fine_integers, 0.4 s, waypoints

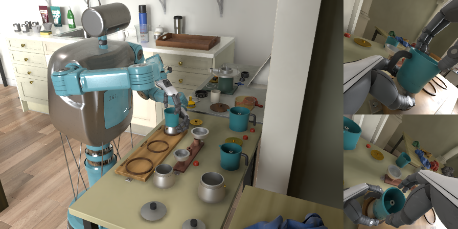R 393 78 139, 0 0 -100, 87 -50 0, 70, tips 14 5 124, 24 91 126, 6 90 125. L 396 83 40, -24 -92 -31, -97 26 0, 56, tips 15 -11 124, 24 -79 126, 7 -84 125. Base. Camera 961 -1095 740, -39 81 -44, 90 43 -2
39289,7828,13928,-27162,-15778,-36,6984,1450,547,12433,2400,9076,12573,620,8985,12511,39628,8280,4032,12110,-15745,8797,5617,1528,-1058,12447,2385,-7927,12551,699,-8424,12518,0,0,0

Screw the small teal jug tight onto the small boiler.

39366,7783,14666,-22032,-22390,-42,8552,1524,-312,12406,2410,9812,12530,618,9595,12528,39582,8273,3969,12124,-15757,8807,4160,1690,-5253,11283,2215,-5676,12117,549,-6177,11990,-8,-13,0
